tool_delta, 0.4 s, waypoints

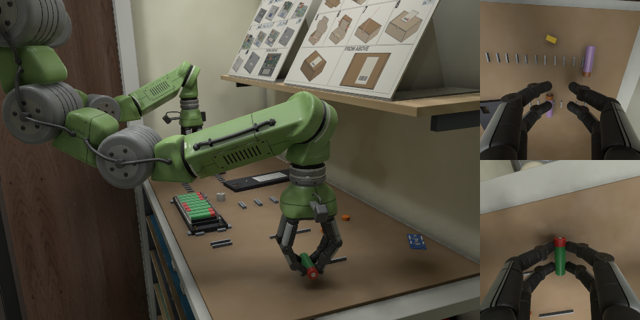R 100 373 701, -1 100 1, -99 -1 -13, 12, tips 19 -14 146, 18 15 146, -18 14 146, -18 -14 146. L -171 334 1404, 0 100 0, -33 0 94, 25, tips 18 21 147, 18 -20 147, -18 -21 147, -18 20 147. Base. Camera 1279, -1 25 97, 100 5 0

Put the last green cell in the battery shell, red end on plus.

R417545480501493446488t500514494i500480491m500482492r500518492 L500500500500500500499t500501500i500500500m500500500r500500500 B500500500
